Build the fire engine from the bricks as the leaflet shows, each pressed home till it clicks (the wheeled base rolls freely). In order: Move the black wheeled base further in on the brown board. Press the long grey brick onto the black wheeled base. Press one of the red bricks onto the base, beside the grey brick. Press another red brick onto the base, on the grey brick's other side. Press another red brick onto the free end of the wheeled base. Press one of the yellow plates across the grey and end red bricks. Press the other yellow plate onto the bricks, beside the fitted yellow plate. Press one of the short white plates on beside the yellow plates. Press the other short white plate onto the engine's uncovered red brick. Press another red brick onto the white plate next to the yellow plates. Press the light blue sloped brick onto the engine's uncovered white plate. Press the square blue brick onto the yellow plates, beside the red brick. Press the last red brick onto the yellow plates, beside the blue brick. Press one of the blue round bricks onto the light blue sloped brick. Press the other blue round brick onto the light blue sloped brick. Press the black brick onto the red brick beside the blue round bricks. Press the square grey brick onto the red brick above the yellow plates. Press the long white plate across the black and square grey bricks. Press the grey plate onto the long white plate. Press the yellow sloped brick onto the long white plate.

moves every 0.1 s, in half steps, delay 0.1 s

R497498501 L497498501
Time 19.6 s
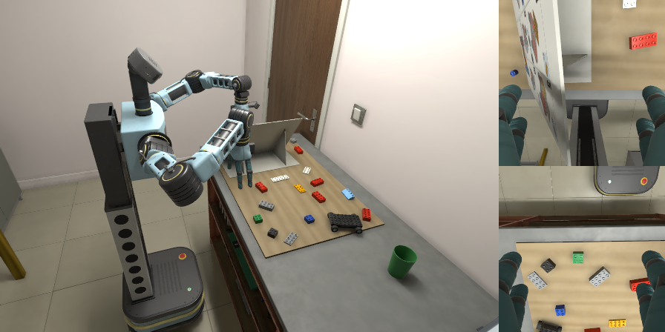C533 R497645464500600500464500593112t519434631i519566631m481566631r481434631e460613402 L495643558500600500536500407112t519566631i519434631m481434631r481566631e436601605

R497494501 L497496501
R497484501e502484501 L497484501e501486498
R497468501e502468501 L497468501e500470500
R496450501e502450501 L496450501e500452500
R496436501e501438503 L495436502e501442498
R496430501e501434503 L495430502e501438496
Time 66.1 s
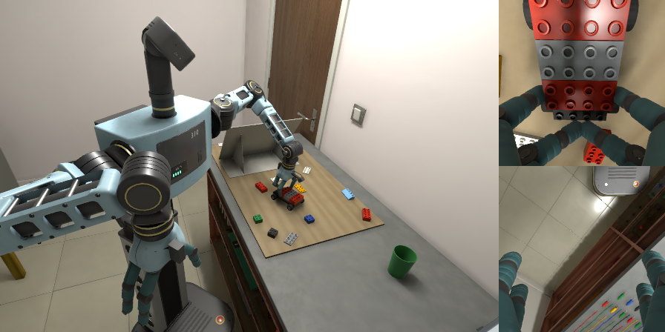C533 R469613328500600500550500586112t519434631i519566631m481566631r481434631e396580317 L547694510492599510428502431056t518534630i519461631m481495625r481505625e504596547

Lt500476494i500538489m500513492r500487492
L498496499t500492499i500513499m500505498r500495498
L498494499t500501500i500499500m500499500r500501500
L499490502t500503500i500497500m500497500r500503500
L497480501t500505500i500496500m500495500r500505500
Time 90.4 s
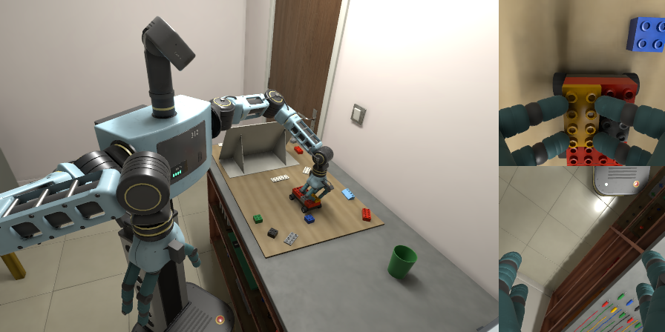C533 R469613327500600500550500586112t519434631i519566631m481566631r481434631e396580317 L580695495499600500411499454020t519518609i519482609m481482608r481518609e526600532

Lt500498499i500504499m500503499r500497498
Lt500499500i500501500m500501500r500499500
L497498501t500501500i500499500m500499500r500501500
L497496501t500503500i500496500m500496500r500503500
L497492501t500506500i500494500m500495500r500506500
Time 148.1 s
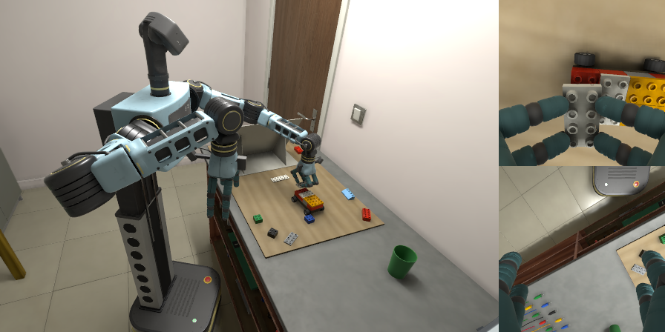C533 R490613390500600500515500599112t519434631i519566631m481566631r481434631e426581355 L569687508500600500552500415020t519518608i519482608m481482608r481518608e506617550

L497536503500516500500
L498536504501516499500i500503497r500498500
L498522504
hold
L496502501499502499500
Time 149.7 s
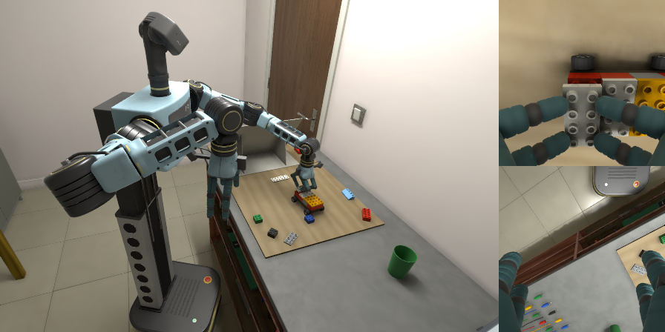C533 R490613390500600500515500599112t519434631i519566631m481566631r481434631e426581355 L569692508500600500545500411020t519518608i519482608m481482608r481518609e506619548

L497500503
hold
L497502500499500501500
L499506499497500503500
L499510499
L499510499
L499508499
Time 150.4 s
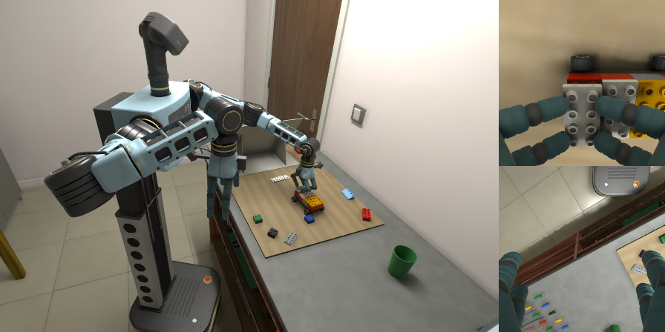C533 R490613390500600500515500599112t519434631i519566631m481566631r481434631e426581355 L569692508499600499545499411020t519518608i519482608m481482608r481518609e506619547

L499506501
L499506501
L497506503
hold
L497504503
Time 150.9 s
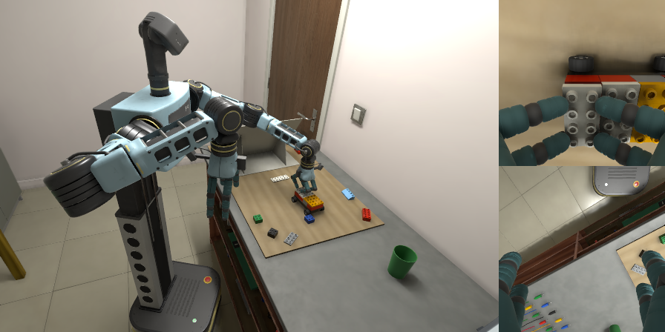C533 R490613390500600500515500599112t519434631i519566631m481566631r481434631e426581355 L569694507499600499545499411020t519518608i519482608m481482608r481518608e506620546

L499502501
hold
hold
hold
hold
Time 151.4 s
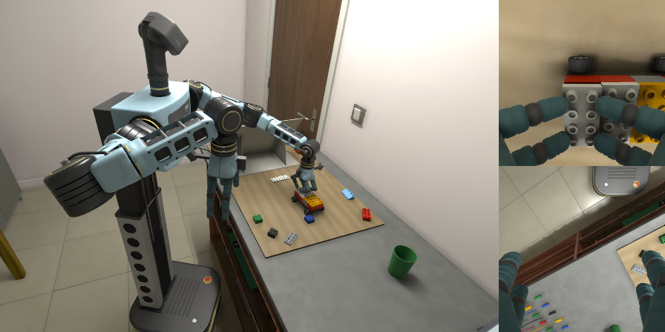C533 R490613390500600500515500599112t519434631i519566631m481566631r481434631e426581355 L570694507499600499545499411020t519518608i519482608m481482608r481518608e506620546

hold
L497500503i500502500r500498499
L497498503t500499500i500501500m500501500r500499500
L497496503t500501500i500499500m500499500r500501500
L497494503t500504500i500497500m500497500r500504500
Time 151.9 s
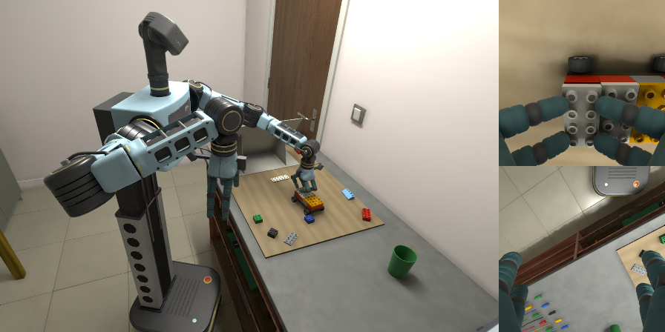C533 R490613390500600500515500599112t519434631i519566631m481566631r481434631e426581355 L570694507499600499545499411020t519518608i519482608m481482609r481518608e506620546

L497490503
L496488501m500497500
L496490501i500498500
Lt500501501r500501501
L497496503i500499501
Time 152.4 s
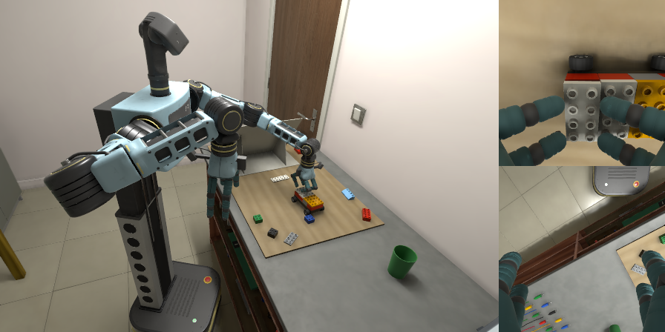C533 R490613390500600500515500599112t519434631i519566631m481566631r481434631e426581355 L569693507499600499545499411027t519522608i519479608m481479609r481522608e506619547

hold
Lm500499500
hold
Lt500495500i500505500m500505500r500495500
L499498501m500505500
L499498499503500497500t500495500i500505500r500495500
Lt500495500i500505500m500505500r500495500
L499498499t500495500i500505500m500505500r500495500
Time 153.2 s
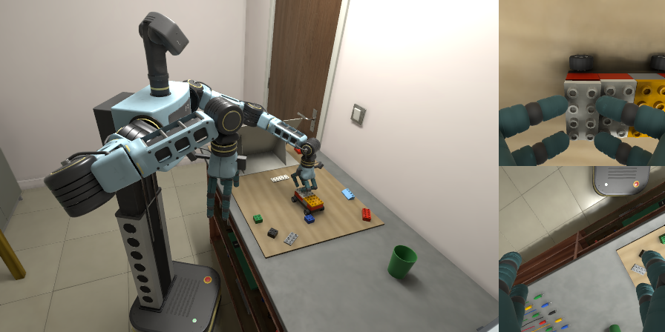C533 R490613390500600500515500599112t519434631i519566631m481566631r481434631e426581355 L569692507499600499545499411020t519518609i519482609m481482609r481518609e506619547

L499500499t500495500i500505500r500495500
L499500499t500495500i500505500m500505500r500495500
L499500499t500495500i500505500m500505500r500495500
L499500499t500495500i500505500r500495500
L499504499t500495500i500505500m500505500r500495500
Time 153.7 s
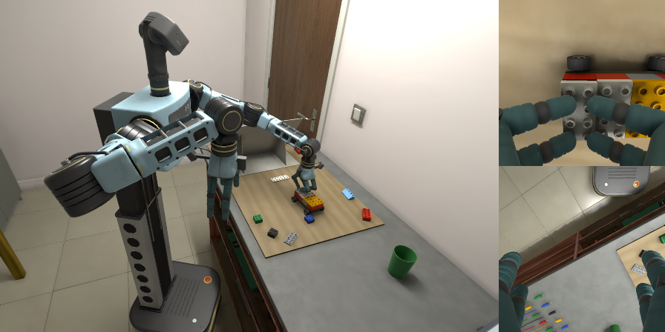C533 R490613390500600500515500599112t519434631i519566631m481566631r481434631e426581355 L570692507500600500545500411006t519511609i519488609m481488609r481512609e506619546

L497510500t500495500i500505500m500505500r500495500
L499518501i500505500r500495500
L499522501t500498499i500503498m500502499r500497498
L500528503t500495495i500510491m500509492r500490491
L500532503t500491491i500516485m500515486r500483484
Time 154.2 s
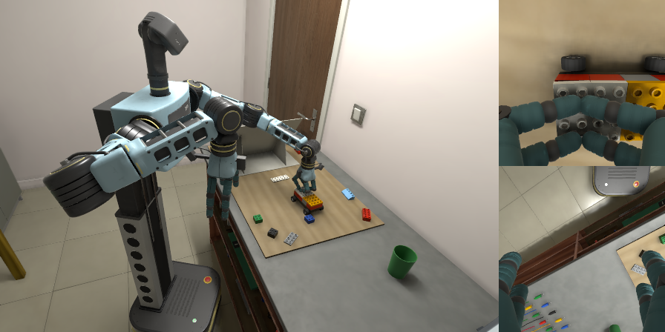C533 R490613390500600500515500599112t519434631i519566631m481566631r481434631e426581355 L570693506500600500545500411000t519505609i519492610m481492609r481508610e506619545

Lt500490490i500518483m500517484r500481482
Lt500491493i500517485m500516486r500481483
L498520504
L497512506
L495506507
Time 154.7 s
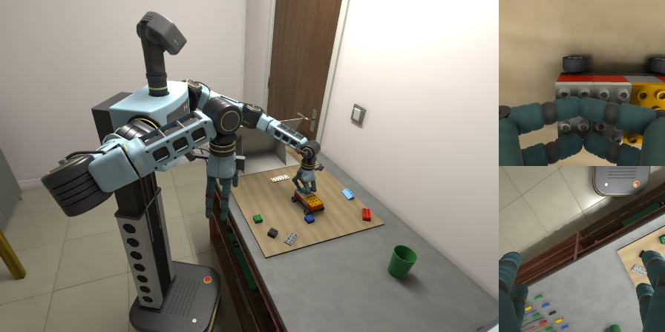C533 R489613390500600500515500599112t519434631i519566631m481566631r481434631e427581355 L570694506500600499546499411000t519503605i519494607m481493607r481509608e506620543

L495502507
L497496506
L497492503
L497492503
hold
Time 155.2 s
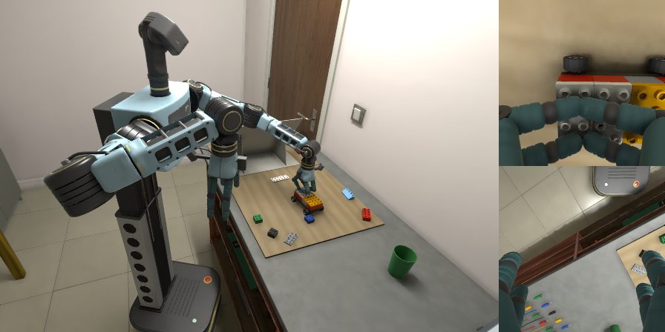C533 R490613390500600500515500599112t519434631i519566631m481566631r481434631e426581355 L570694506500600500546500411000t519504606i519494608m481493607r481509609e506619545

hold
hold
hold
hold
hold
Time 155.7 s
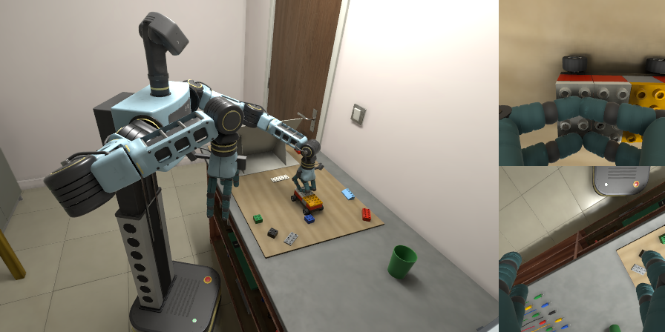C533 R490613390500600500515500599112t519434631i519566631m481566631r481434631e426581355 L570693506500600500545500411000t519504606i519494608m481493608r481509609e506619545

Lt500493494i500514487m500515487r500483484
Lt500497497i500509492m500511492r500486489
Lt500500499i500505495m500507495r500490493
L497498503t500503501i500500499m500502499r500495497
L497494506500502500500t500504501i500497500m500501499r500497497
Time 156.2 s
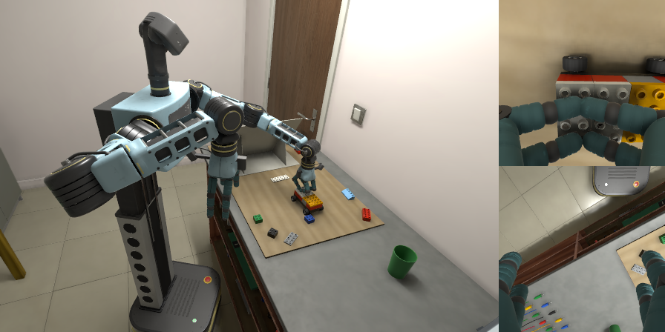C533 R490613390500600500515500599112t519434631i519566631m481566631r481434631e426581355 L570693506500600500545500411000t519504606i519494608m481493608r481508610e506619545

L495490507500506500500t500503501
L495494507r500497498
L496502504t500496497i500507495m500508494r500491493
L497514503t500490493i500514489m500514488r500485486
L499522501t500488491i500516486m500517484r500482482
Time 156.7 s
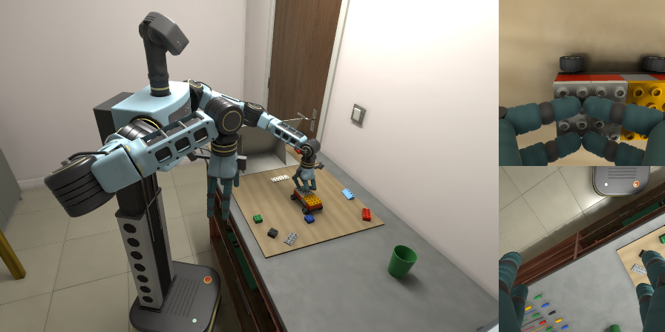C533 R490613390500600500515500599112t519434631i519566631m481566631r481434631e426581355 L570693507500600500543500410000t519508607i519492607m481492608r481508609e506619546

L499526501t500492494i500512490m500516485r500483484
L500530503t500496497i500507494m500513490r500487489
L500530503t500499500i500502498m500509495r500491494
Lt500503501i500497501m500504499r500495498
L498518504t500498499i500504497m500509494r500490493
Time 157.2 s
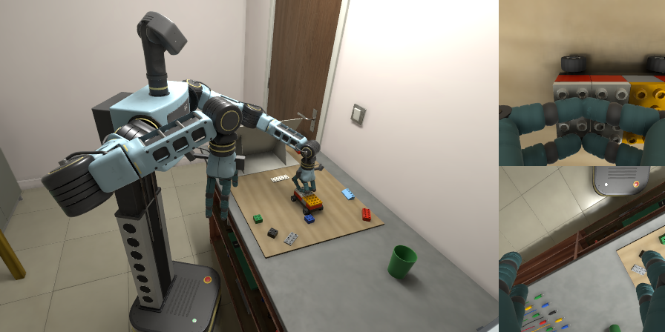C533 R489613390500600500515500599112t519434631i519566631m481566631r481434631e426581355 L570694507500600499543499410000t519505605i519495605m481492607r481508608e506620544

L497510506t500494495i500511491m500515488r500484487
L497502506t500491494i500514489m500517486r500482485
L496494504i500513490
L496490504t500491495
L496486504i500513490
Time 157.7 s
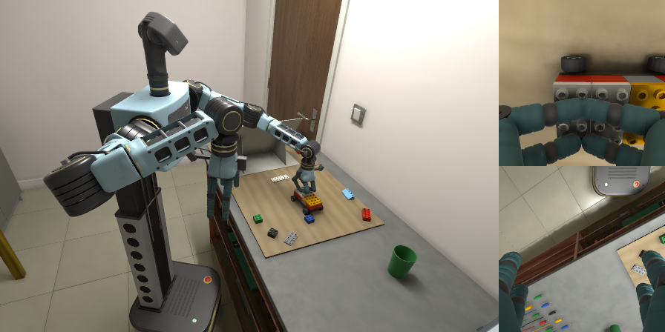C533 R490613390500600500515500599112t519434631i519566631m481566631r481434631e426581355 L570694507499600500543500410000t519505605i519495604m481492607r481508607e506620545

Lt500491494
Li500514489r500482483
Lt500491493
Lt500490493i500515488
hold
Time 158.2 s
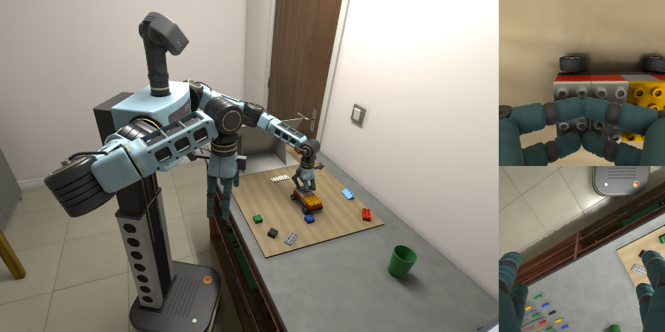C533 R490613390500600500515500599112t519434631i519566631m481566631r481434631e426581355 L570693507500600500543500410000t519505606i519495606m481492608r481508609e506619547

Lt500492494i500512489m500516486r500483484
Lt500495496i500508493m500513490r500487489
Lt500499498i500503496m500508494r500491493
Lt500502501i500499500m500504498r500495497
L497502503t500503501i500496501m500502499r500498498
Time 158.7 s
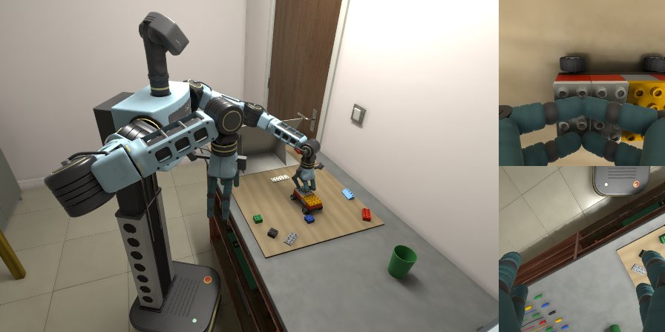C533 R490613390500600500515500599112t519434631i519566631m481566631r481434631e426581355 L570693507500600500543500410000t519505607i519495607m481492608r481508609e506619547

L499506501t500503501
hold
Lt500497498i500505497m500507495r500492494
Lt500493495i500510492m500511491r500488490
Lt500491494i500512491m500513489r500486488
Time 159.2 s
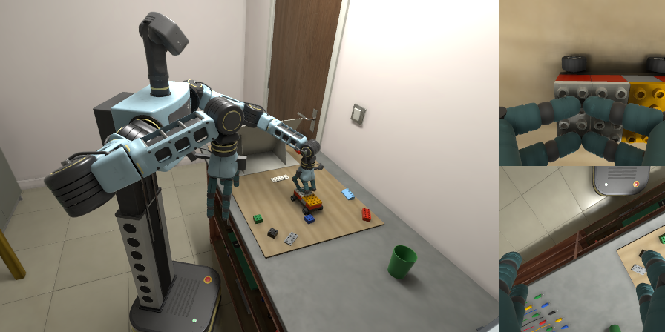C533 R490613390500600500515500599112t519434631i519566631m481566631r481434631e426581355 L570694507500600500543500410001t519508608i519492607m481492609r481508609e506619546

Li500510492m500514488r500486487
Lt500492494i500511491m500516486r500484485
Lt500492494i500512491m500516485
Lt500495497i500508495m500512490r500488489
Lt500502501i500499501m500503497r500497496
Lt500507503i500493504m500496500r500504500
